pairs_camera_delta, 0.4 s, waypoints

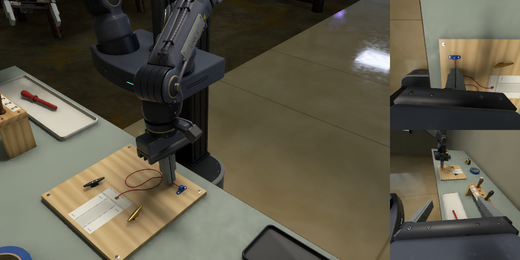R -446 -307 1048, 42 83 -37, -80 14 -58, 110. L -57 103 826, 6 85 52, -73 40 -56, 1. Camera 590, 0 -82 -57

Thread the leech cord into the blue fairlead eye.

R: position x=+0 y=+0 z=+0 rotation rx=-0.1 ry=+0.0 rz=+0.0 | L: position x=+8 y=+5 z=-4 rotation rx=+0.0 ry=-0.1 rz=+0.0 grip=+3
